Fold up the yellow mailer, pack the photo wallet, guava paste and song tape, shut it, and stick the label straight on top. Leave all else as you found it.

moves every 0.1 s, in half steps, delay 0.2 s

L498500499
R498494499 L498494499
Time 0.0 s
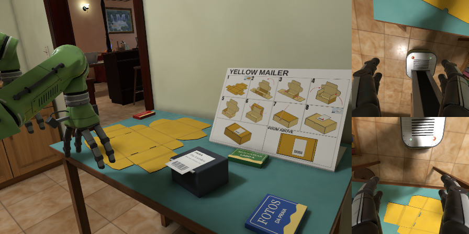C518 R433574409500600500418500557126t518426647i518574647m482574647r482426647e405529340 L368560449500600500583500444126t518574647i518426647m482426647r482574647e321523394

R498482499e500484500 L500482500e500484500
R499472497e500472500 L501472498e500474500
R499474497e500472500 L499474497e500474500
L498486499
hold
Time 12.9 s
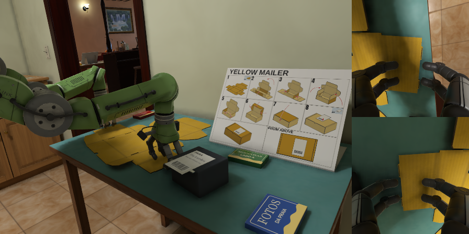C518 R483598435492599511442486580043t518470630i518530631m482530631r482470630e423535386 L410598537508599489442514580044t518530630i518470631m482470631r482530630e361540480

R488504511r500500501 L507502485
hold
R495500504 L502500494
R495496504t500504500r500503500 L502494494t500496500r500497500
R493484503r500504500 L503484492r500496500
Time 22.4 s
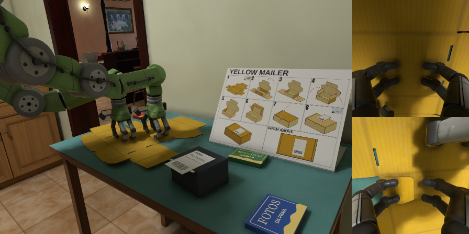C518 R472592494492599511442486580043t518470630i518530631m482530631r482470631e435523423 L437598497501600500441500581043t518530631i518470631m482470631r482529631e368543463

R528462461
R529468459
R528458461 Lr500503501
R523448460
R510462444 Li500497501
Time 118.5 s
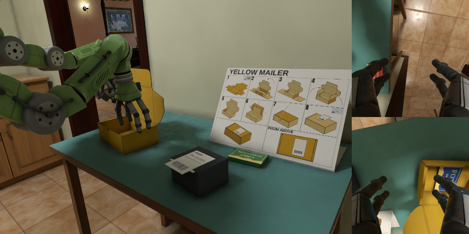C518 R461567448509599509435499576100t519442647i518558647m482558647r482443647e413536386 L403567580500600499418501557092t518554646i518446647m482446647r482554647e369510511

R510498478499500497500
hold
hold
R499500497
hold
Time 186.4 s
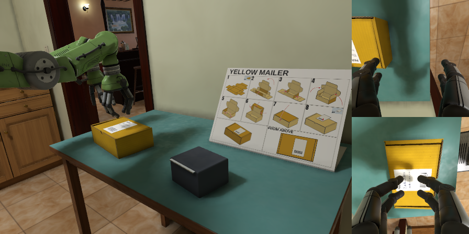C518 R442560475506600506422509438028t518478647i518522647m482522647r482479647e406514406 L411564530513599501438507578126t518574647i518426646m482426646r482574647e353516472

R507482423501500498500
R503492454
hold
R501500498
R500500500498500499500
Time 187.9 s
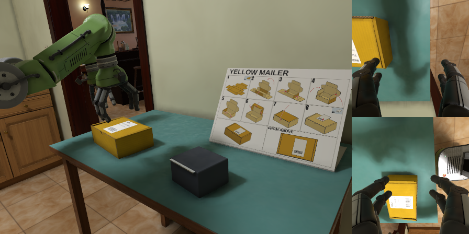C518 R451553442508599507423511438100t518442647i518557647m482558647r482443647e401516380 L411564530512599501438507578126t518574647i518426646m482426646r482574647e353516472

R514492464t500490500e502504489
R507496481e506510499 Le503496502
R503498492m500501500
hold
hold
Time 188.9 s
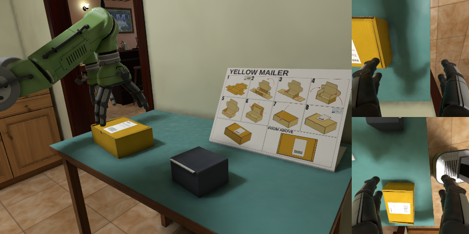C518 R455551434508599507423511438126t518426647i518574647m482574647r482426647e401517377 L411564530512599501438507578126t518574647i518426646m482426646r482574647e353516472

hold
hold
hold
hold
hold
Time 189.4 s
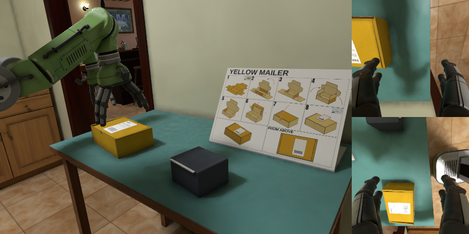C518 R455551434508599507423511438126t518426647i518574647m482574647r482426647e401517377 L411564530512599501438507578126t518574647i518426646m482426646r482574647e353516472

done
